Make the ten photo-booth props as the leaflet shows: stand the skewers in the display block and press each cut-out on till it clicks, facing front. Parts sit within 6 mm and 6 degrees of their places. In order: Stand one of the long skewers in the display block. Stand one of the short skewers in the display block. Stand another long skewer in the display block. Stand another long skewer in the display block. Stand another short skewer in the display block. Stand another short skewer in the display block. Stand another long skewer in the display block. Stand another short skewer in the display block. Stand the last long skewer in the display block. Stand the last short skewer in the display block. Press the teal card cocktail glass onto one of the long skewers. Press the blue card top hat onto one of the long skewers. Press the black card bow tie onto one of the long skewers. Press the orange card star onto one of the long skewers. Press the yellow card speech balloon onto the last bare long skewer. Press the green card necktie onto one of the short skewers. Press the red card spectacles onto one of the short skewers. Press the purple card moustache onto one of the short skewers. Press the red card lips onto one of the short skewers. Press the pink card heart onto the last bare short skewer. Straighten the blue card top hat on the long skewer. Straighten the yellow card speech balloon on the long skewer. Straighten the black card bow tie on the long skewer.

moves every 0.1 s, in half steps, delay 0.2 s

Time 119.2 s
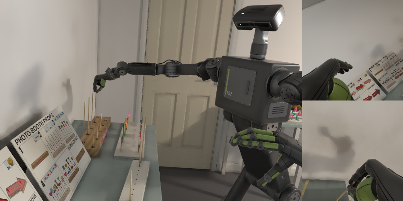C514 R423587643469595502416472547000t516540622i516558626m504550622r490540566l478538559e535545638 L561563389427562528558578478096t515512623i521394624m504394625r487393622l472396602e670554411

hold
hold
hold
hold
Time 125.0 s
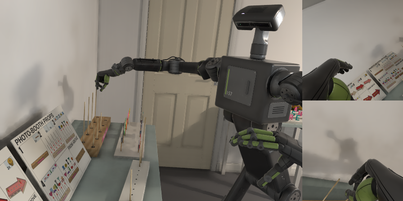C514 R431578621469595498411471535004t515530625i517555625m505542609r490540566l478538559e540541642 L562563389426562528558579478096t515512623i521394624m504394625r487393622l472396602e670554411

R536506404498484499500m500504505
R538508404500484500500m500504505e489506492
R538510404499484497500m500503505
R538506404499484497500m500503505
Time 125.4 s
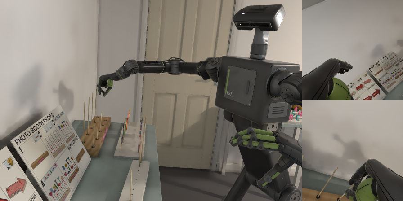C514 R439580599470595495407472524005t515530625i517556625m505543613r490540566l478538559e540542641 L561563389427562528558578478096t515512623i521394624m504394625r487393622l472396602e670554411

R538508404501484498500m500503503
R536510404500484500500
R536510404500482500500
R537510406501484498500
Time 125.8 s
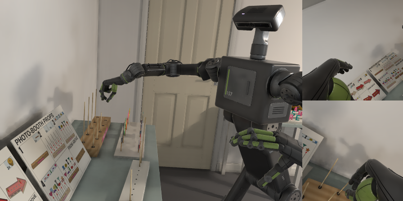C514 R447582581471595493405472514006t515530625i516556626m505546619r490540566l478538559e536545638 L562563389426562528558579478096t515512623i521394624m504394625r487393622l472396602e670554411

R537510406499484497500
R537508406498484499500e469526456
R538508404500484500500e467524451
R537508406501484498500
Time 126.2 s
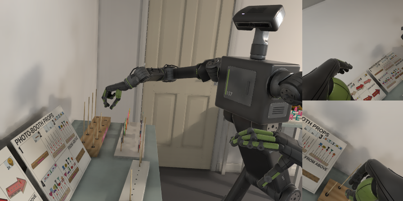C514 R455585556473596489404473501007t515530625i516556626m505548619r490540566l478538559e529552630 L561563389427562528558578478096t515512623i521394624m504394625r487393622l472396602e670554411

R538510404501484498500
R538510404500484500500
R537510406500484500500
R537510406500484500500e475520432
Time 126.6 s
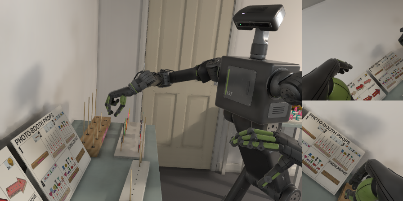C514 R464587535476596487404474489007t515530625i516556626m505548619r490540566l478538559e522559618 L562563389427562528558579478096t515512623i521394624m504394625r487393622l472396602e670554411

R537510406501484498500e476516430
R537510406499484497500e481518426
R537510406498484499500e486520424
R536510408500484500500e489516424
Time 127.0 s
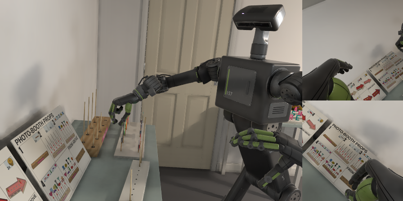C514 R472589513478596484406475477007t515530625i516556626m505548619r490540566l478538559e517564603 L562563388426562528558579478096t515512623i521394624m504394625r487393622l472396602e670554411

R538510409500484500500e493514424
R537508406500484500500e497512421
R537510406500484500500e500508420
R537510406498484499500e504506420
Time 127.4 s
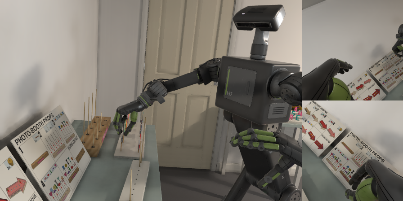C514 R480592492481596482409475466007t515530625i516556626m505548619r490540566l478538559e514567586 L562563388426562528558579478096t515512623i521394624m504394625r487393622l472396602e670554411

R536510408498484499500e508504422
R534508416500486500500e510502426
R530508428500488500500e511500433
R522504446498492499500e510498451
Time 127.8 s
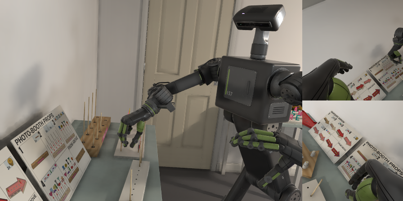C514 R488595471484597480414476455007t515530625i516556626m505548619r490540566l478538559e515569568 L562563388426562528558579478096t515512623i521394624m504394625r487393622l472396602e670554411

R514502466498494499500
R508500486
hold
hold
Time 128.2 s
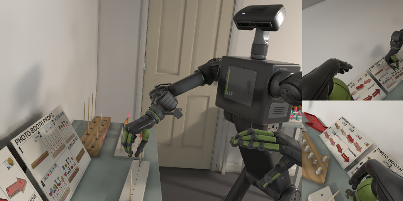C514 R493596458486597479417477449007t515530625i516556626m505548619r490540566l478538559e517568558 L562563388426562528558579478096t515512623i521394624m504394625r487393622l472396602e670554411

R501496503
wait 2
R500498504
hold
R500498504
